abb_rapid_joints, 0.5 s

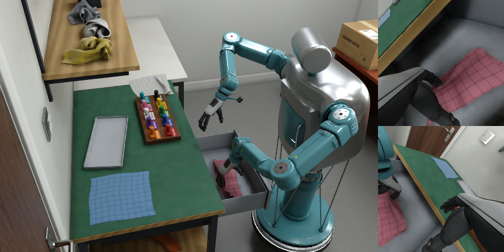R joints 117 50 -114 128 -124 59 -108, 486 -155 871, -5 -1 -100, 95 31 -5, 92, tips 15 -7 124, 21 100 126, 4 101 126. L joints 75 21 -95 99 46 -78 85, 444 43 686, -37 0 -93, -93 0 37, 92, tips 15 6 124, 21 -100 125, 4 -100 125. Torso joints 208. Base. Camera 933 1130 1901, -20 -77 -61, -97 24 1
T_ROB_R: MoveAbsJ [116.7,49.6,-113.7,127.8,-124.3,59.3,-108.0], vmax, fine, tool0;
T_ROB_R: g_MoveTo 92.2;
T_ROB_R: Set_thumb [15.1,-6.8,124.5];
T_ROB_R: Set_index [21.3,100.2,125.6];
T_ROB_R: Set_middle [3.6,100.6,125.7];
T_ROB_L: MoveAbsJ [74.9,21.2,-95.0,99.3,46.3,-78.4,84.8], vmax, fine, tool0;
T_ROB_L: g_MoveTo 91.6;
T_ROB_L: Set_thumb [14.7,6.4,124.2];
T_ROB_L: Set_index [21.2,-100.1,125.5];
T_ROB_L: Set_middle [4.4,-100.2,125.4];
Set_torso [207.6];
Set_base [0.0,0.0,0.0];

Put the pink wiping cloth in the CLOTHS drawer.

T_ROB_R: g_MoveTo 92.1;
T_ROB_R: Set_thumb [15.2,-6.5,124.5];
T_ROB_R: Set_index [21.2,99.9,125.6];
T_ROB_R: Set_middle [3.7,100.8,125.7];
T_ROB_L: MoveAbsJ [75.2,20.7,-94.4,96.9,47.1,-77.6,83.0], vmax, fine, tool0;
T_ROB_L: g_MoveTo 92.5;
T_ROB_L: Set_thumb [14.8,6.3,124.2];
T_ROB_L: Set_index [21.2,-100.0,125.4];
T_ROB_L: Set_middle [3.9,-101.6,124.9];
Set_base [-0.1,-0.1,0.0];
